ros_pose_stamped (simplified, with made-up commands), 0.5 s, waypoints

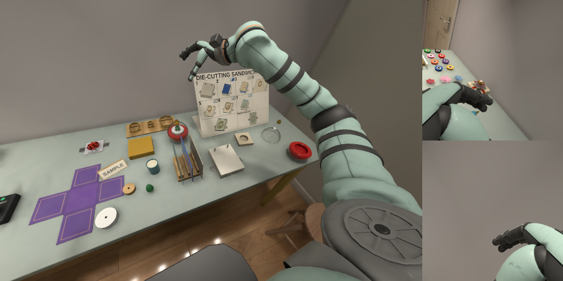R 612 -168 357, 28 65 -71, 95 -7 32, 81, tips 13 -10 103, 18 89 104, 3 90 105. L 374 287 452, 76 -47 -44, -43 -88 20, 81, tips 13 10 103, 18 -89 104, 3 -89 105. Base. Head -24 38. Camera 159 -35 528, 60 -32 -73, -41 -91 7
right_pose: {position: {x: 0.6121, y: -0.1682, z: 0.3568}, orientation: {x: -0.635, y: -0.671, z: -0.361, w: 0.130}}
right_gripper: {position: 0.0806}
right_thumb: {thumb_x: 0.0127, thumb_y: -0.0104, thumb_z: 0.1033}
right_index: {index_x: 0.0178, index_y: 0.0890, index_z: 0.1043}
right_middle: {middle_x: 0.0034, middle_y: 0.0897, middle_z: 0.1053}
left_pose: {position: {x: 0.3739, y: 0.2870, z: 0.4521}, orientation: {x: 0.837, y: -0.138, z: 0.490, w: 0.202}}
left_gripper: {position: 0.0806}
left_thumb: {thumb_x: 0.0127, thumb_y: 0.0103, thumb_z: 0.1033}
left_index: {index_x: 0.0178, index_y: -0.0890, index_z: 0.1043}
left_middle: {middle_x: 0.0034, middle_y: -0.0895, middle_z: 0.1053}
base: {forward: 0.0000, left: 0.0000, turn_left: 0.000}
head: {pan: -0.427, tilt: 0.669}

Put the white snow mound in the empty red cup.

right_pose: {position: {x: 0.5933, y: -0.1466, z: 0.3188}, orientation: {x: -0.679, y: -0.627, z: -0.283, w: 0.257}}
right_thumb: {thumb_x: 0.0126, thumb_y: -0.0103, thumb_z: 0.1033}
right_middle: {middle_x: 0.0034, middle_y: 0.0896, middle_z: 0.1053}
left_pose: {position: {x: 0.3736, y: 0.2865, z: 0.4521}, orientation: {x: 0.837, y: -0.138, z: 0.490, w: 0.201}}
